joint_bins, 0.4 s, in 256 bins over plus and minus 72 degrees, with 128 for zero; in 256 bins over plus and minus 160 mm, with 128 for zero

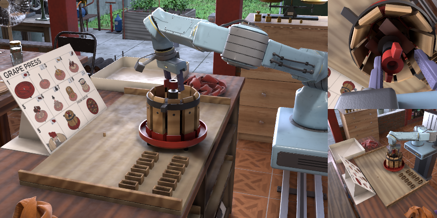R joints -62 71 -93 101 25 108 53, 523 113 213, -12 -16 -98, -80 59 0, 52. Torso joints 583. Base. Camera 167 1302 621, 28 -88 -37, -95 -30 0

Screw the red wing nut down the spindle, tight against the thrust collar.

122 122 127 142 132 116 113 253 128 128 128 128
